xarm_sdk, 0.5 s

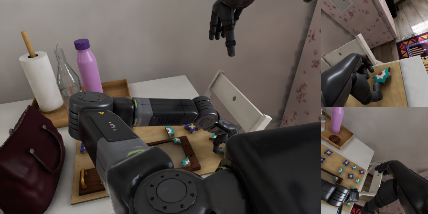R 437 21 409, 0 0 -100, 100 0 0, 96, tips 15 -12 123, 21 106 124, 4 106 125, -13 107 122, -28 104 102. L 442 -28 28, 0 0 -100, -45 89 1, 17, tips 17 -25 107, 17 -69 108, 7 -43 74, -10 -40 66, -21 -39 60. Base. Camera -105 247 621, 82 -9 -57, -15 -99 -6
right.set_servo_cartesian([436.8, 21.3, 408.8, -179.9, 0.1, 90.0])
right.set_gripper_position(850)
right.move_thumb(14.9, -12.1, 123.1)
right.move_index(21.1, 105.6, 124.2)
right.move_middle(3.9, 106.3, 125.3)
right.move_ring(-12.5, 106.7, 121.6)
right.move_little(-28.1, 104.4, 102.2)
left.set_servo_cartesian([442.0, -27.7, 28.3, 179.7, -0.1, -153.5])
left.set_gripper_position(146)
left.move_thumb(16.9, -24.5, 106.8)
left.move_index(17.0, -68.9, 107.7)
left.move_middle(6.5, -43.2, 73.7)
left.move_ring(-9.9, -40.3, 66.2)
left.move_little(-21.5, -39.4, 59.9)
base.move(0.0, 0.0, 0.0)

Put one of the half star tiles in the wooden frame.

right.set_servo_cartesian([436.8, 21.1, 408.8, -180.0, 0.2, 90.0])
left.set_servo_cartesian([442.6, -27.7, 11.3, 179.7, -0.1, -153.5])
left.set_gripper_position(148)
left.move_thumb(17.0, -23.6, 106.8)
left.move_index(17.0, -68.9, 107.8)
left.move_middle(6.5, -43.2, 73.8)
left.move_ring(-9.9, -40.8, 65.4)
left.move_little(-21.3, -39.4, 59.9)
